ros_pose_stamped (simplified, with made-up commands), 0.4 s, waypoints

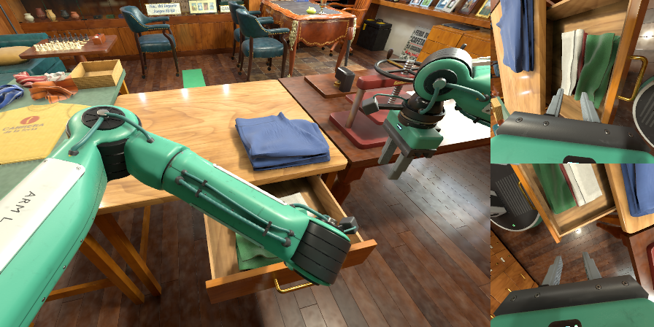R 463 -391 959, -1 0 -100, 98 -18 -1, 40. L 414 -141 838, 65 0 -76, -76 0 -65, 34. Base. Head -8 42. Camera 138 -14 1310, 73 -10 -67, -14 -99 0
right_pose: {position: {x: 0.4632, y: -0.3915, z: 0.9588}, orientation: {x: -0.767, y: -0.642, z: 0.003, w: 0.001}}
right_gripper: {position: 0.0405}
left_pose: {position: {x: 0.4137, y: -0.1412, z: 0.8381}, orientation: {x: -0.662, y: 0.665, z: -0.244, w: 0.245}}
left_gripper: {position: 0.0344}
base: {forward: 0.0000, left: 0.0000, turn_left: 0.000}
head: {pan: -0.140, tilt: 0.734}

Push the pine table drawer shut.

right_pose: {position: {x: 0.4631, y: -0.3912, z: 0.9587}, orientation: {x: -0.766, y: -0.642, z: 0.003, w: 0.001}}
left_pose: {position: {x: 0.4138, y: -0.1408, z: 0.8381}, orientation: {x: -0.663, y: 0.665, z: -0.243, w: 0.244}}
base: {forward: -0.0996, left: -0.0283, turn_left: 0.066}
